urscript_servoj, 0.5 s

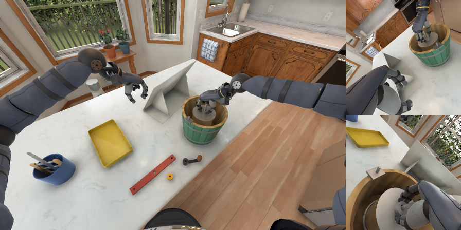R joints 93 49 -107 92 104 -40 -20, 584 -184 186, 0 -1 -100, 58 82 0, 24, tips 15 26 124, 24 65 126, 6 65 126, -10 40 60, -21 39 54. L joints 76 45 -64 99 81 -70 1, 569 134 293, 0 0 -100, -64 77 0, 34, tips 15 -23 124, 23 -71 126, 6 -71 126, -10 -40 67, -22 -39 60. Torso joints 873. Base. Head -2 48. Camera 129 -3 663, 67 -2 -74, -4 -100 0
servoj([1.6291, 0.8597, -1.8726, 1.6028, 1.8067, -0.6921, -0.3412]) # right
rq_move(190) # right
set_thumb([0.015, 0.026, 0.124]) # right
set_index([0.024, 0.065, 0.126]) # right
set_middle([0.006, 0.065, 0.126]) # right
set_ring([-0.010, 0.040, 0.060]) # right
set_little([-0.021, 0.039, 0.054]) # right
servoj([1.3239, 0.7774, -1.1234, 1.7355, 1.4193, -1.2200, 0.0246]) # left
rq_move(166) # left
set_thumb([0.015, -0.023, 0.124]) # left
set_index([0.023, -0.071, 0.126]) # left
set_middle([0.006, -0.071, 0.126]) # left
set_ring([-0.010, -0.040, 0.067]) # left
set_little([-0.022, -0.039, 0.060]) # left
set_torso([0.873])
set_base([0.000, 0.000, 0.0000])
set_head([-0.0369, 0.8371])

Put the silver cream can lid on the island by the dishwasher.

servoj([1.7771, 0.8730, -1.8297, 1.6295, 1.8722, -0.8409, -0.3003]) # right
rq_move(230) # right
set_thumb([0.016, 0.040, 0.121]) # right
set_index([0.023, 0.057, 0.124]) # right
set_middle([0.006, 0.059, 0.124]) # right
set_ring([-0.011, 0.042, 0.056]) # right
set_little([-0.021, 0.041, 0.051]) # right
servoj([1.3249, 0.7781, -1.1226, 1.7353, 1.4209, -1.2210, 0.0239]) # left
rq_move(164) # left
set_thumb([0.015, -0.022, 0.124]) # left
set_index([0.023, -0.072, 0.126]) # left
set_middle([0.006, -0.072, 0.125]) # left
set_little([-0.021, -0.039, 0.059]) # left
set_base([0.000, 0.000, -0.0001])
